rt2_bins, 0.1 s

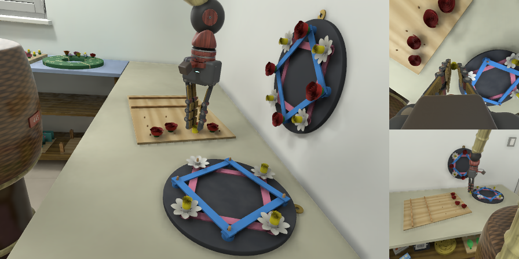R 641 -30 884, 0 0 -100, 78 -62 0, 17. Base. Camera 513 -656 1161, 18 89 -42, 98 -15 10

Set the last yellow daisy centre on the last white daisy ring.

0 127 111 127 128 128 128 230 128 128 128
